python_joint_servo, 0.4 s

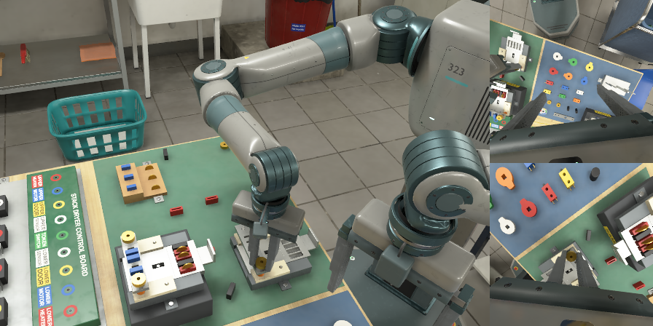R joints 75 35 -77 104 -101 97 47, 597 -169 77, 0 0 -100, 34 -94 0, 24. L joints 105 20 -89 76 102 -99 57, 683 93 294, 0 0 -100, 0 100 0, 128. Torso joints 737. Base. Camera 1069 154 845, -58 -48 -66, -67 74 5
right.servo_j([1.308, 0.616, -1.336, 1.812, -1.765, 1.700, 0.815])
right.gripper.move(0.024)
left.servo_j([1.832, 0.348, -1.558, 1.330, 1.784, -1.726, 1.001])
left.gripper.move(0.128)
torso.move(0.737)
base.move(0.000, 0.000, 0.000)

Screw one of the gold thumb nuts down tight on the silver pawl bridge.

right.servo_j([1.281, 0.610, -1.297, 1.813, -1.783, 1.727, 1.468])
right.gripper.move(0.000)
left.servo_j([1.831, 0.348, -1.559, 1.330, 1.783, -1.725, 1.001])
